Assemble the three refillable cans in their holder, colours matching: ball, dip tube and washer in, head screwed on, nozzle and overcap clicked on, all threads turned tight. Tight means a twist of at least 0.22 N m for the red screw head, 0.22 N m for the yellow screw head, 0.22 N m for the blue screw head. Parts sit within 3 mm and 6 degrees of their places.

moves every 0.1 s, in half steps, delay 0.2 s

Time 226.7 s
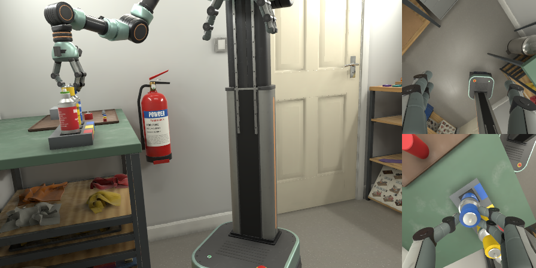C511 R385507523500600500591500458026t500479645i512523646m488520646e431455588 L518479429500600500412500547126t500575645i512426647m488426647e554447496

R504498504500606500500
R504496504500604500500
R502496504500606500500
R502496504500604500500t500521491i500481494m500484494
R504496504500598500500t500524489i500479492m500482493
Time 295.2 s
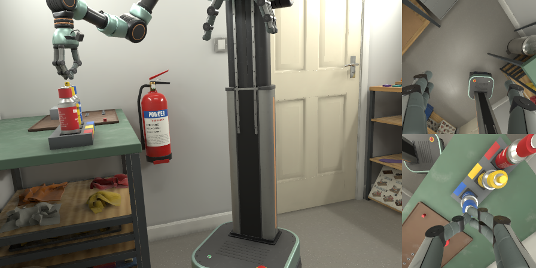C511 R386497524498600498453497412000t500495645i512505646m488506646e429454592 L518479429500600500412500547126t500575645i512426647m488426647e554447496

R515468487498500502500t500490501i500509501m500508501
R530468471496500504500t500486500i500513500m500512500
R550480450498500506500m500510500
R565492436500500506500t500493500i500507500
R569498434506500503500
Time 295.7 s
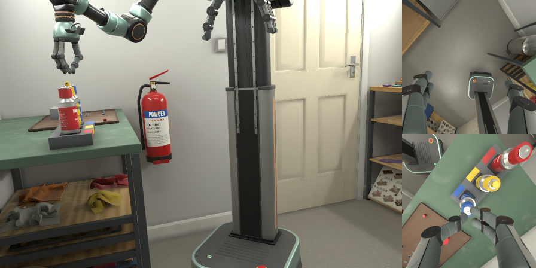C511 R392491518495600497453495412016t500483645i512516646m488516646e433456586 L517479430500600500412500547126t500575645i512426647m488426647e554447496

R563500441508500501500
R551498456508500499500
R534498473506500500500
R515498491
R504498500
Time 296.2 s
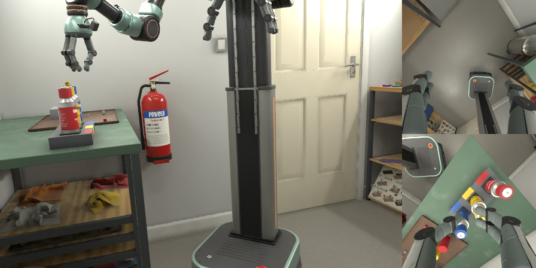C511 R406491504494600503453500412022t500480645i512518647m488519646e447457569 L518480429500600500412500547126t500575645i512426647m488426647e554447496

R500498502500500500500
hold
R502498502
B497501497
B491502493
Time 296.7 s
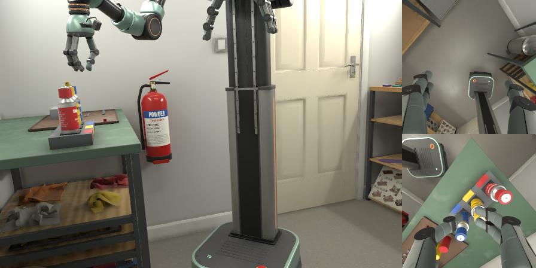C511 R407491503494600503453500412022t500480645i512518647m488519646e448457568 L518480429500600500412500547126t500575645i512426647m488426647e554447496

B485503487
B479504482
B473505478
B466506472
B462507468
